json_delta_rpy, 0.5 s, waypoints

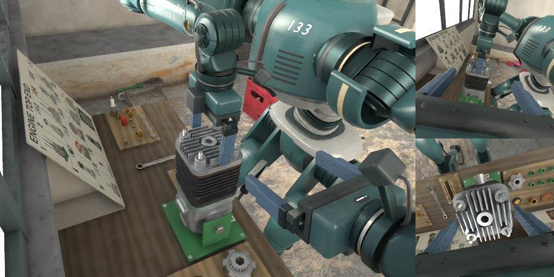R 325 105 983, 1 0 -100, 0 100 0, 110. L 311 304 1072, 1 -97 -26, -100 -1 0, 110. Base. Camera 563 511 1366, -39 -67 -63, -89 45 6

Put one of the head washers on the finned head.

{"right": {"position": {"x": 2.5, "y": -41.9, "z": 57.8}, "rotation": {"roll": -0.2, "pitch": -0.2, "yaw": 12.5}, "grip": 0.64}, "left": {"position": {"x": -0.1, "y": 0.0, "z": 0.2}, "rotation": {"roll": 0.0, "pitch": -0.1, "yaw": 0.0}}}
